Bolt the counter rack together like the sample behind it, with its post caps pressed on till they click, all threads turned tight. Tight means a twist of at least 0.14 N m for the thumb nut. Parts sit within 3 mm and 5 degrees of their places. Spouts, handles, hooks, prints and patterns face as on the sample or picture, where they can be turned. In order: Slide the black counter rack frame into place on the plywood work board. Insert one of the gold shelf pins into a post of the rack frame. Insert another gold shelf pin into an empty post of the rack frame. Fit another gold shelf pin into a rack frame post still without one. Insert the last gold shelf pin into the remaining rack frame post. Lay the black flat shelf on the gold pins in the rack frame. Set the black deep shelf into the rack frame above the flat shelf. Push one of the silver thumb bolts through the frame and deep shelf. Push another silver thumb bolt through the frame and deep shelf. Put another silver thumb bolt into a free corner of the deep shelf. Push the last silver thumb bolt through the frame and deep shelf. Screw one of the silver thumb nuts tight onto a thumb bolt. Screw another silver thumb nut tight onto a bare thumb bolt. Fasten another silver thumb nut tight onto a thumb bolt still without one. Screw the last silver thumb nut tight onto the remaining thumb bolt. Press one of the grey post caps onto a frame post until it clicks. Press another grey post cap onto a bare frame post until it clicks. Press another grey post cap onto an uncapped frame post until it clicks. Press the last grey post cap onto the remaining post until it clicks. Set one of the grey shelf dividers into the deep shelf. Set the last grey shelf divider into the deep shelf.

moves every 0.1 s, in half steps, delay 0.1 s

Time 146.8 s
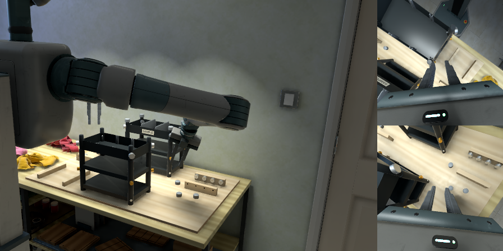C515 R494640598475590535596529493031e536554497 L392607636504597477407496464032e304558629

R604574592515536502500 L652472495485430516500
R603574593515536502500e472554555 L649478490485430516500
R600576593518534502500e465558563 L645484485483432518500
R591578593518534502500 L640490479485432519500
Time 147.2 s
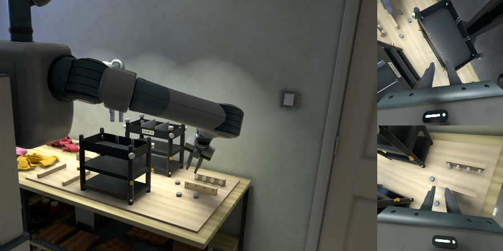C515 R512654615482587547591532476031e532562503 L419603636506595469431482430036e331552632

R579578591517532504500 L633498475483432520500
R555568577514526504500 L625506466485432522500
R531556555510520502500 L617514460483432523500
R511534533507512499500 L605524449482434525500
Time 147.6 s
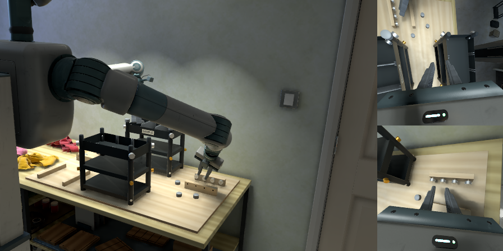C515 R525667630488582557585538463031e524573514 L443603632507592462468466412036e356550628

L593532438483434526500
L578544428483436526500e577524455
L564554421483440526500e557530459
L541554429486450523500
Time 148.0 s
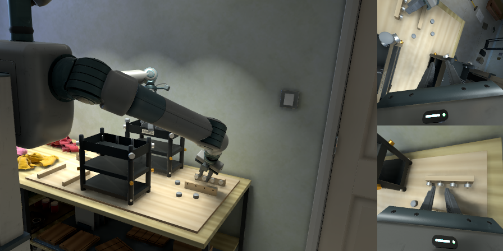C515 R527671633491580559584539461031e521577518 L460609621509589454511454412036e373553620

L521548446489464518500
L507530466492478510500
L499514484497490503500
hold
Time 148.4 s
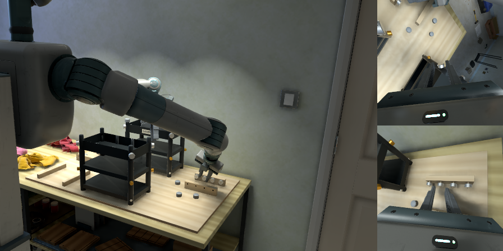C515 R526671633491580559584538461031e520577518 L465617613510586451533450420036e377559617

hold
hold
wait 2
R494494500 L493496498
L492496500
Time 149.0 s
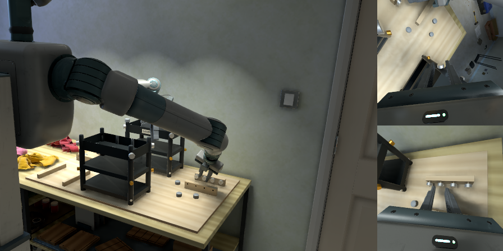C515 R526671633491580559584538461031e520577518 L465617612511586451534450420036e377559617

hold
hold
hold
R497506505 L499512490
R497518511 L501526483500498500500
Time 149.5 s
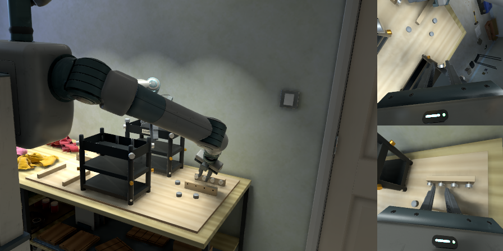C515 R526670633491580559584538461031e521577518 L465617613511586451533450420036e376559617

R493524517 L503534476
R496524514 L501532477
R495514510 L499522484
R497506503501500499469 L498510491501500499464
